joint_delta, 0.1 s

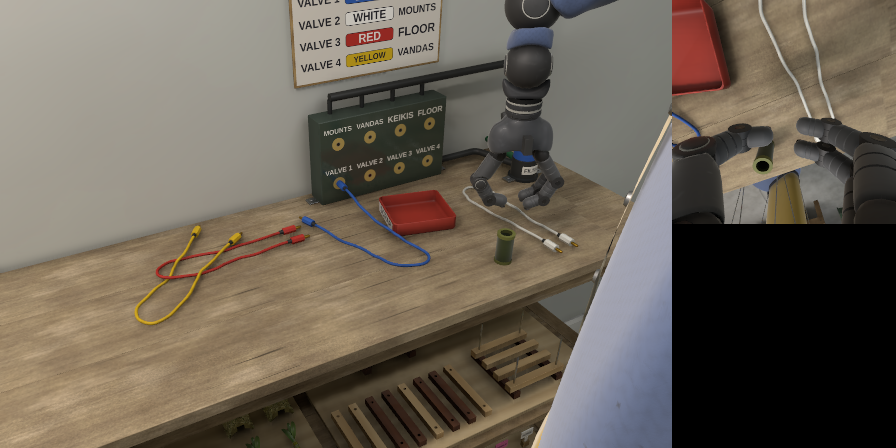R joints 90 82 -118 113 -66 -11 -103, 510 -604 80, -2 -2 -100, -74 -67 3, 25, tips 0 -24 159, 15 23 160, -15 23 160. Torso joints 880. Camera 99 365 650, 57 -64 -52, -76 -65 -3

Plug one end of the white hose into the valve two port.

R491535503514491501264499t500500500i500500500m500500500
